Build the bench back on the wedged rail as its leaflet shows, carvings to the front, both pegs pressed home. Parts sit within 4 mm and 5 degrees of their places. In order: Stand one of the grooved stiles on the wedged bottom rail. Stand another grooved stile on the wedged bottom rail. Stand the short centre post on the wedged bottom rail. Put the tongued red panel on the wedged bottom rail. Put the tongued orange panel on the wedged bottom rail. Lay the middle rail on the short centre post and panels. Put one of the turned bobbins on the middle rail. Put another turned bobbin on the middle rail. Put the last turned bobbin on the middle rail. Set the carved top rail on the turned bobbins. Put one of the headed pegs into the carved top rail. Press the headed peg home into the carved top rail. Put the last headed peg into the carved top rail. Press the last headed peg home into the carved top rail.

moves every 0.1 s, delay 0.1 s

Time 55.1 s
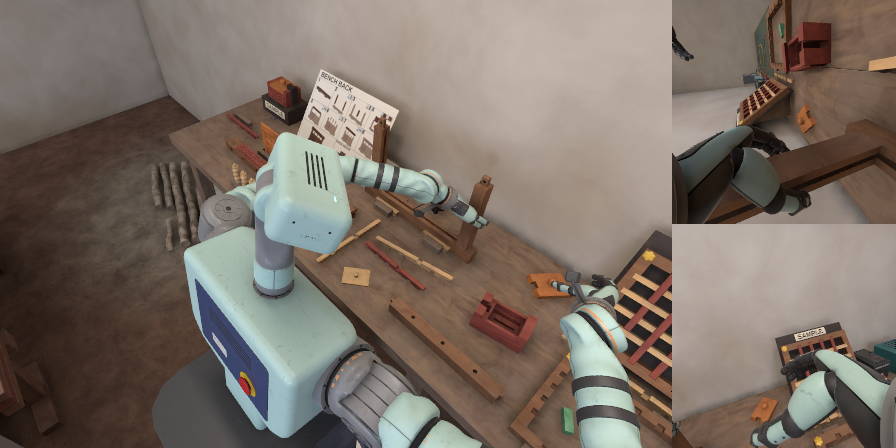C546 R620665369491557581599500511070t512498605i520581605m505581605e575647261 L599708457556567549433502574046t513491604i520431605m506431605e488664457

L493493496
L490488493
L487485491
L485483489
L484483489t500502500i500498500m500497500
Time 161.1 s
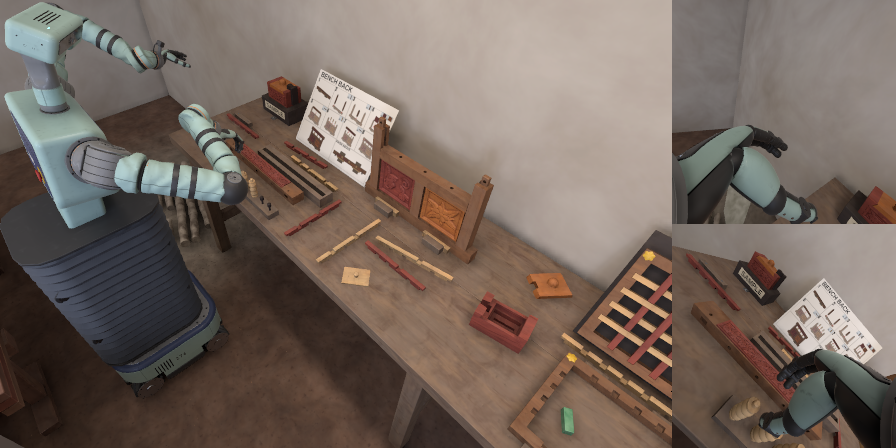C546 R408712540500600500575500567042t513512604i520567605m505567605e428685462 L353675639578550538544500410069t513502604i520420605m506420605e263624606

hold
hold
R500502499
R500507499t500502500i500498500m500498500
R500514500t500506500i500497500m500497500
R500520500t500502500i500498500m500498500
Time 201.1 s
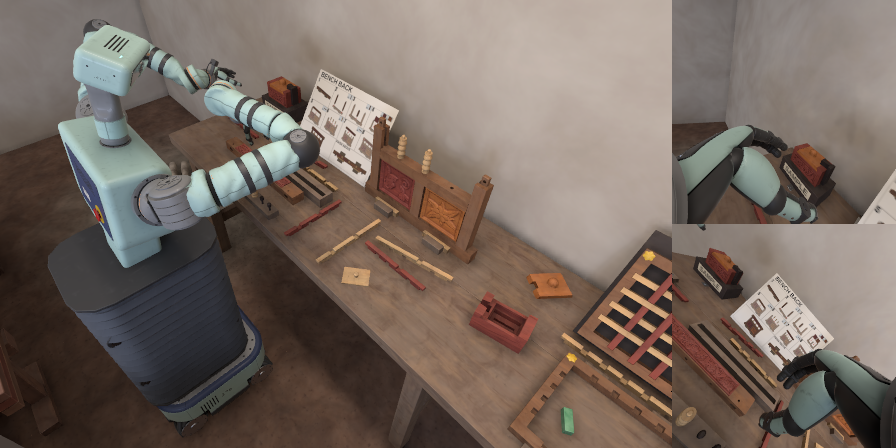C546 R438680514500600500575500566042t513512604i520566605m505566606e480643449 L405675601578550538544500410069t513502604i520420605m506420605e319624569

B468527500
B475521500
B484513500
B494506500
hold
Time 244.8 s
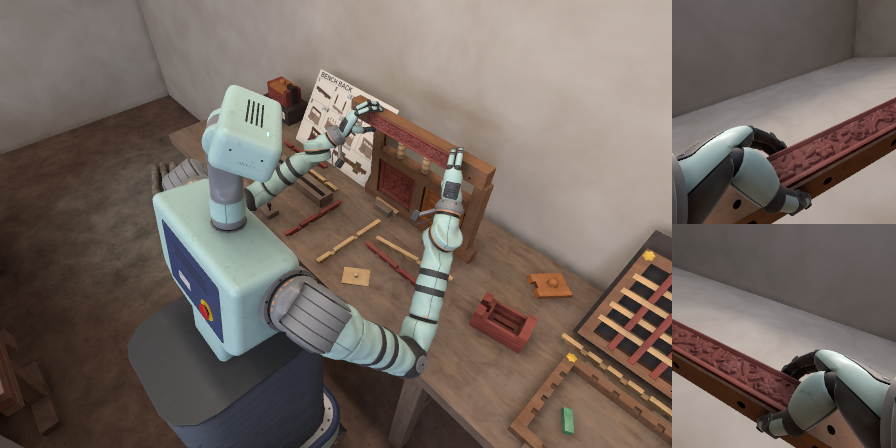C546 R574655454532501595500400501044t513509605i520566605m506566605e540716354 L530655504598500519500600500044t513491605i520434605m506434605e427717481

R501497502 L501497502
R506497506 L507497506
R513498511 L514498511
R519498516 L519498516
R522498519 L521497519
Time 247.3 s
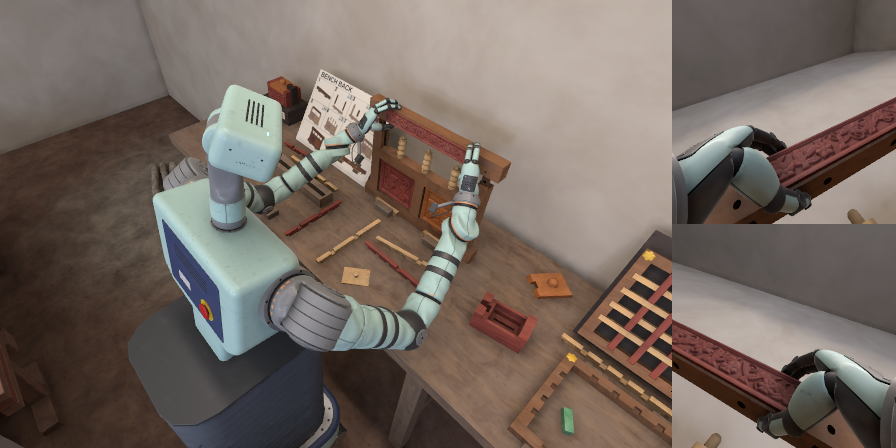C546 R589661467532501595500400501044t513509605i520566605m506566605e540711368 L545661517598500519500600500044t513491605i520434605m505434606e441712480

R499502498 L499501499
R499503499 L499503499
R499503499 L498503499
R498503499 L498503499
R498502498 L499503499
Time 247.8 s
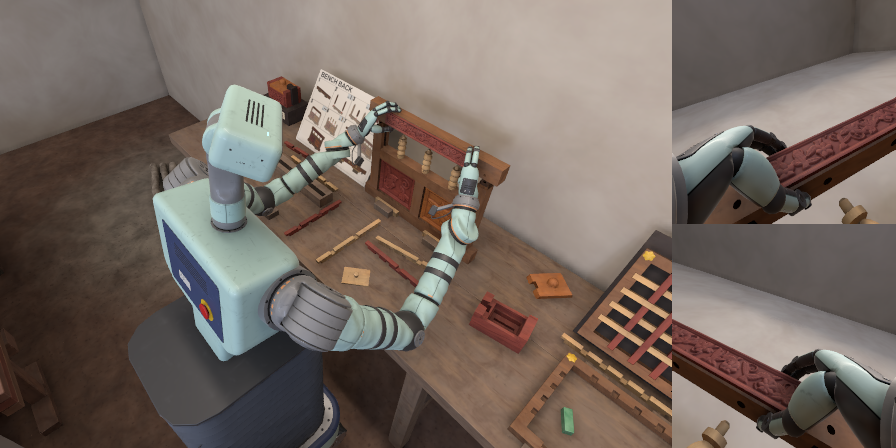C546 R589664467532501595500400501044t513509605i520566605m506566605e539712368 L545664517598500519500600500044t513491605i520434605m505434606e442713479

R499502498 L499502499
R499501499 L498500499
L498499499
R498498498
hold
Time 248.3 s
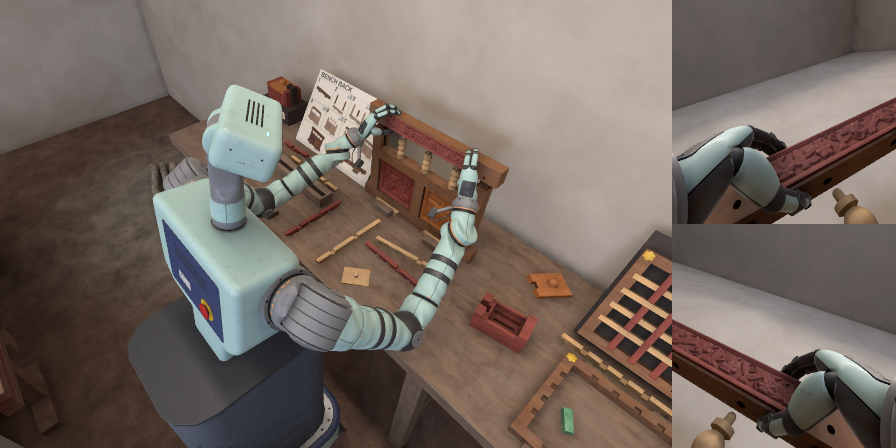C546 R589666467532501595500400501044t513509605i520566605m506566605e538713369 L545666517598500519500600500044t513491605i520434605m505434606e442714478

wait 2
R499498498 L498498499
R498499498 L498500499
R498501498 L498501499
R499503499 L499502499
R499503499 L499503499
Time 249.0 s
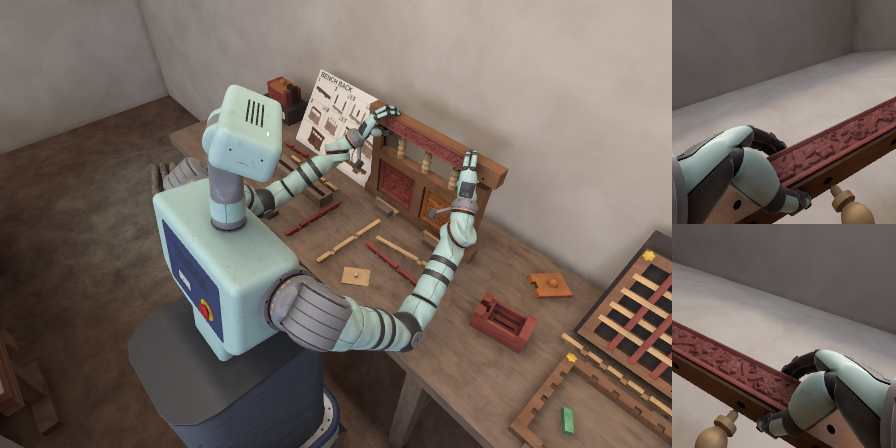C546 R589667467532501595500400501044t513509605i520566605m506566605e538714368 L545667517598500519500600500044t513491605i520434605m505434606e442714478

R499503499 L498503499
R498503498 L498503499
R498502498 L498503499
R499502499 L498502499
R499502499 L499502499
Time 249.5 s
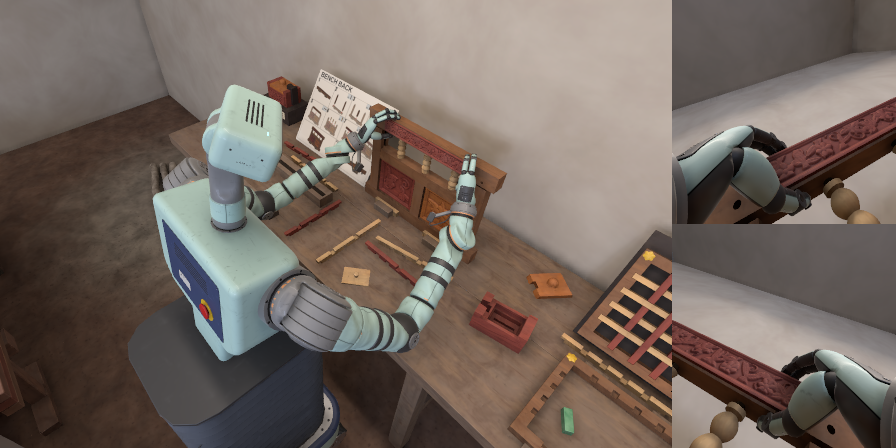C546 R589670467532501595500400501044t513509605i520566605m506566605e537715368 L545670517598500519500600500044t513491605i520434605m505434606e442715476

R499500498
R499499498 L498499499
hold
hold
hold
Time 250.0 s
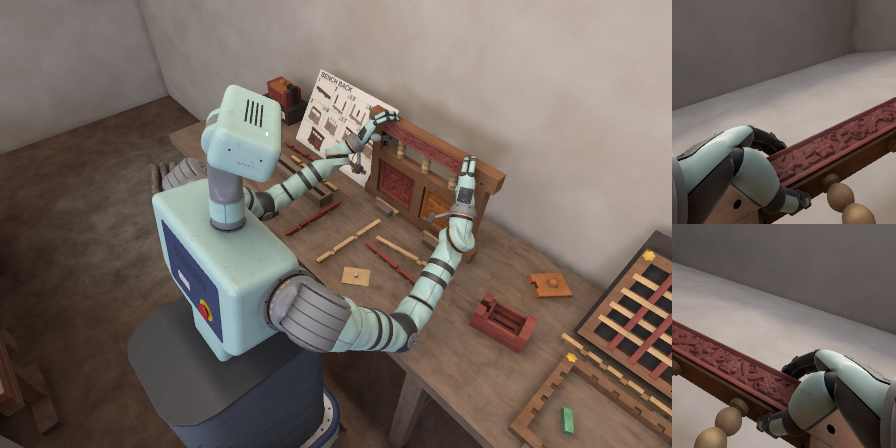C546 R589671467532500595500400501044t513510605i520566605m506566605e536715369 L545671517598499519501600500044t513491605i520434605m505434606e442715476

R499500499t501514499i500494500m499494499 Lt501486498i499506499m500506498
Rt500499500i500499500m500499500 L499499499t500501500i500501500m500501500
Ri500501500m500501500 Li500499500m500499500
Rt500498500 Lt500502500i500499500m500499500
Rt500498500i500501500m500501500 Lt500502500i500498500m500498500
Rt500497500i500502500m500502500 Lt500503500i500498500m500498500
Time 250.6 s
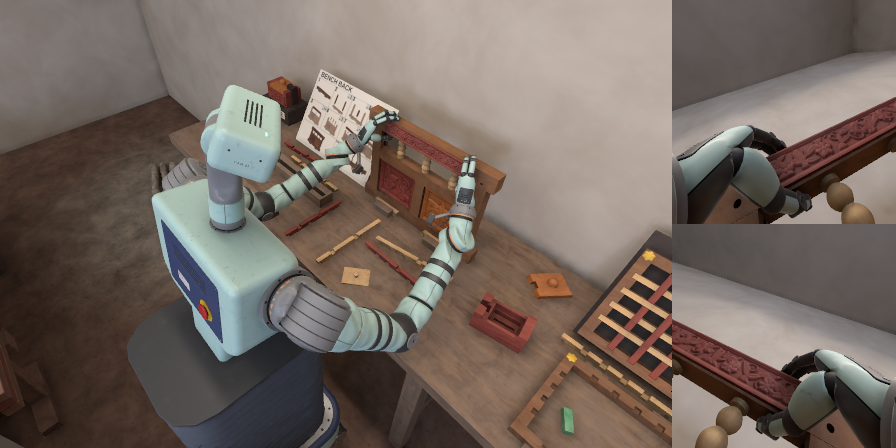C546 R589671467532501595500400501049t513508605i521569606m506569606e536715369 L545671517598500519500600500048t513493605i520432605m505432606e442715476

Rt500493499i500507499m500508499 Lt500507500i500492500m500491500
Rt500495500i499508500m500508499 Lt500504500m500493499
Ri499505500m500505500 Li500495500
Ri500501500m500501500 Li500499500
R499498497t500501500i500499500m500499500 L497498499
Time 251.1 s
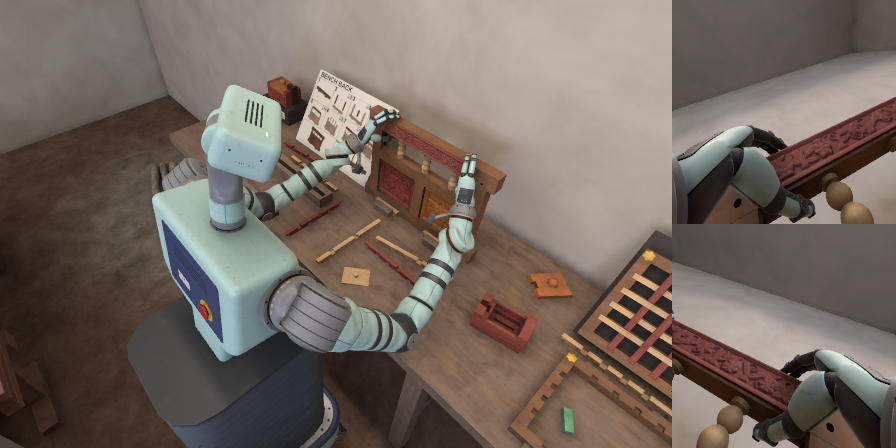C546 R589671467532501595500400501063t513502605i520577605m506577605e536715369 L545671517598500519500600500062t513498605i520424606m505424605e442715476

R498498494i500499500 L494498498
R495498489 L489498497
R492497483 L483498496t500499500
R491497480 L479498496
R491497478 L477497495
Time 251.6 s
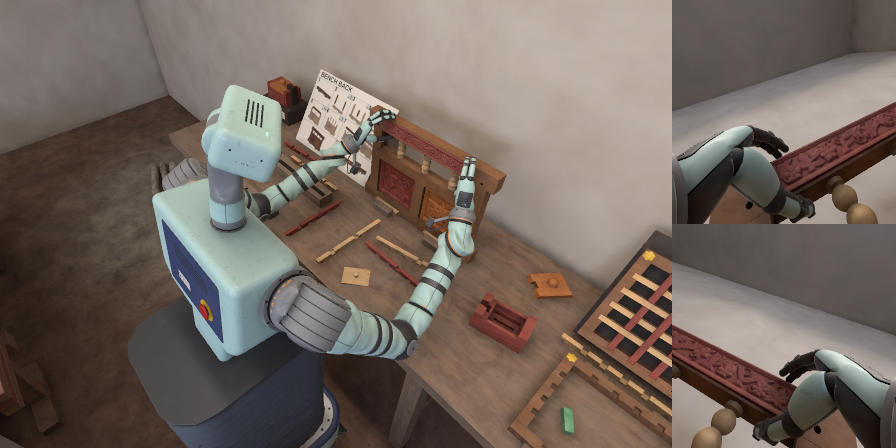C546 R587671463532501595500400501061t513503605i520576605m506577605e535717364 L540671516598500520500600500062t513498605i520424606m505423605e437717476

R491498478t500504500i500495500m500494500 L476498495t500504500i500496500m500496500
R490498479499500500500t500510500i500489500m500489500 L476498495499500500500
R485502484496500500500t499511500i500488500m500488500 L476497498496500501500
R477507493491499502500t499510500i500493500m500495500 L477496501491500503500
R469512503486498504500t500503500i500495500m500495500 L477495503486499505500
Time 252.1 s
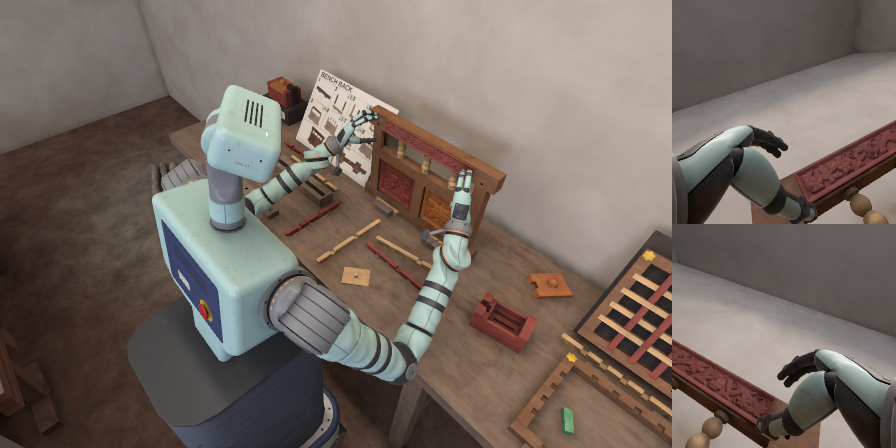C546 R582672452532504595500400504044t513511605i520567605m506567605e534721351 L527671514598502520499600497069t512501605i520420606m505420605e424721476

R463516510482498505500t500503500 L477494506481498506500
R460519514480498505500m500498500 L478494508477498508500
R458521515479498505500t501510498i499494499m500495499 L477494509476498509500
R458521516478498506500t500503500i500498500m500498500e531468500 L477495509476498509500e470476524
R458521516477497506500t500499500i500501500m499500500e529468511 L477494509476497509500e473473523
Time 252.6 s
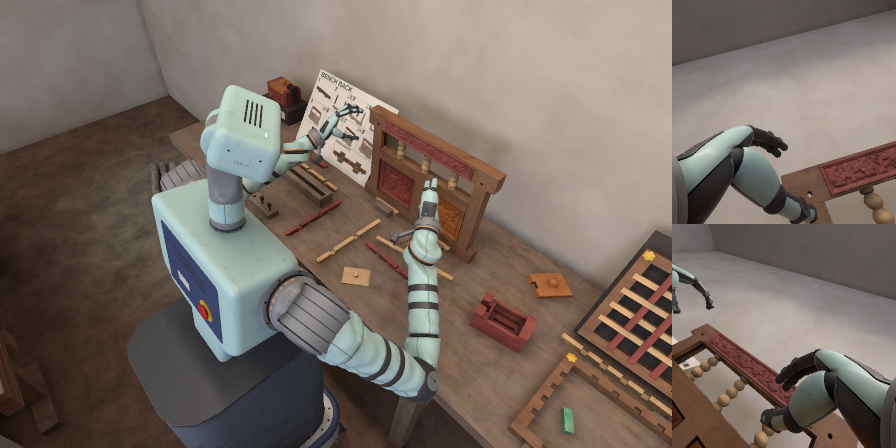C546 R561683457528538588508407537031t513518605i520561605m506562605e545712340 L515669518596522518487590459069t512502605i520420606m505419605e407715485

R458522515477497506500m500502500e521474522 L476494509476497509500
R457522515477498506500t500498500e514481531 L476494509476498509500
R457521516477498506500e508486539 L477494509475498510500
R458521517477497506500e502490544 L477494509475498510500
R458521517477497506500e496492547 L477494509476498509500
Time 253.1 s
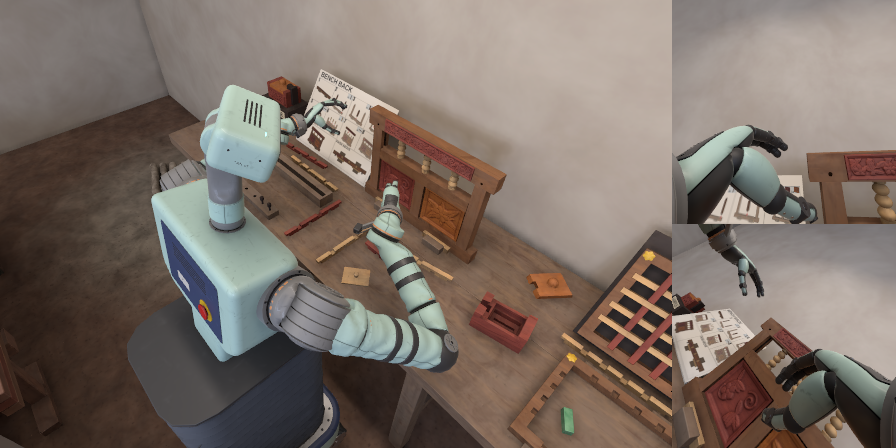C546 R537698465519574565515433572032t513517604i520562605m505562605e554701354 L502668523590543506477558422069t512502605i520420606m505419605e392699496

R457521517477498506500e490493549 L477494509476498509500
R457522517477498506500e485494550 L478494509477498509500
R458522517478498506500e481494549 L479494508478498509500
R459521516479498506500e477493546 L482495506481498508500
R460521515479498506500e474491543 L488496503487499505500
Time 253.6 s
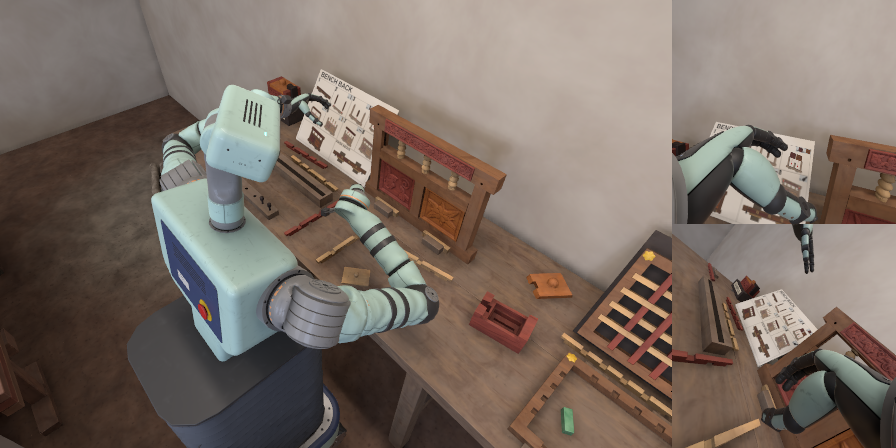C546 R513712474507596528517471594032t513517604i520562605m506562605e546698380 L489666528582555487475514404069t512502605i520420606m505419605e381678501

R467517512482499505500 L494497500493500503500
R478511508488499503500 L498497499
R488505504494499502500
L500498498
hold
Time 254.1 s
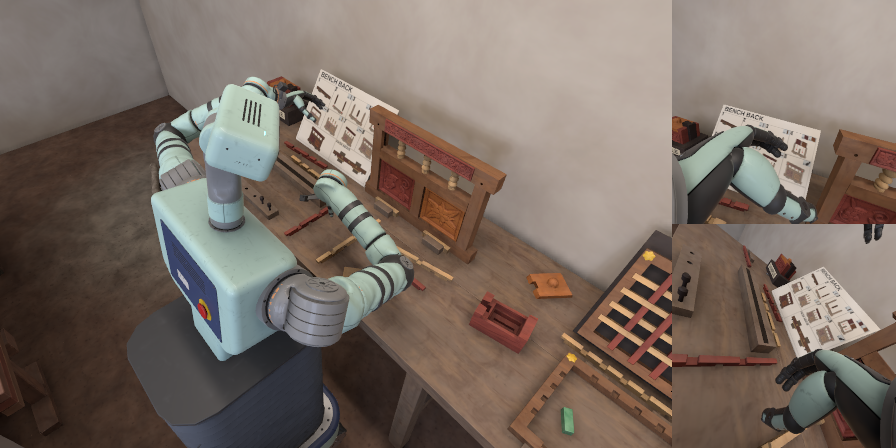C546 R497721479500600499515501599032t513517604i520562605m506562605e535694396 L486665529580557480476500403069t512502605i520420606m505419605e378671501

hold
hold
hold
hold
R501499499 L501498498
hold
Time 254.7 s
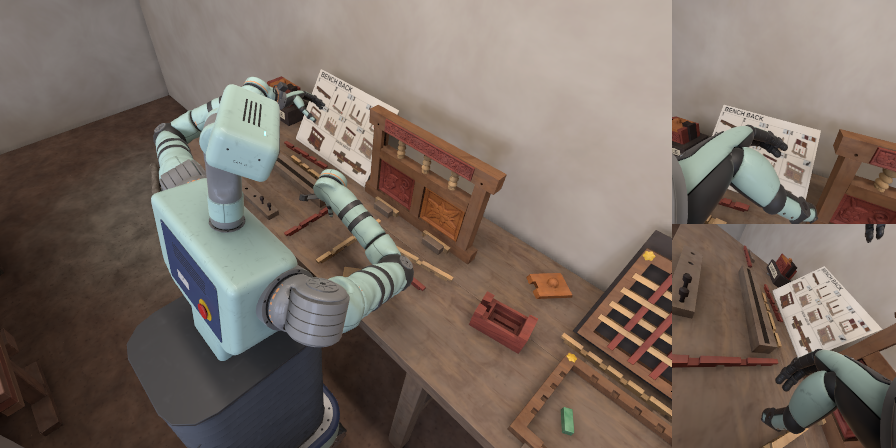C546 R497721479500600500515500599032t513517604i520562605m506562605e535695396 L486665529579557480476500403069t512502605i520420606m505419605e378671501

hold
hold
B499502500
B496510500
L499499499 B491522500
B487533500
